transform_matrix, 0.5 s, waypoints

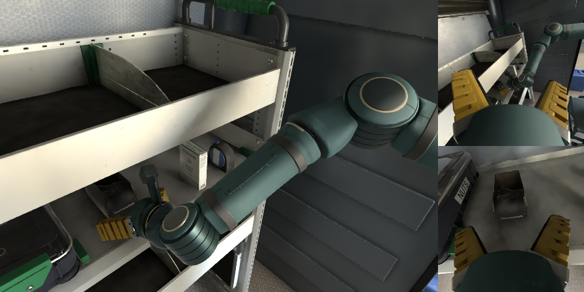R 707 142 844, 90 1 -44, 1 -100 0, 87. L 458 356 1139, 45 -89 -7, -82 -38 -42, 87. Camera 322 316 1261, 57 -62 -54, -71 -70 5
right matrix: 0.438 0.013 0.899 0.707 0.007 -1.000 0.011 0.142 0.899 0.002 -0.438 0.844; gripper: 0.087
left matrix: -0.346 -0.824 0.449 0.458 -0.245 -0.383 -0.891 0.356 0.906 -0.418 -0.070 1.139; gripper: 0.087

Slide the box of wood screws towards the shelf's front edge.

right matrix: 0.437 0.012 0.899 0.766 0.007 -1.000 0.010 0.141 0.899 0.002 -0.437 0.843
left matrix: -0.346 -0.824 0.450 0.458 -0.245 -0.383 -0.891 0.356 0.906 -0.418 -0.070 1.139
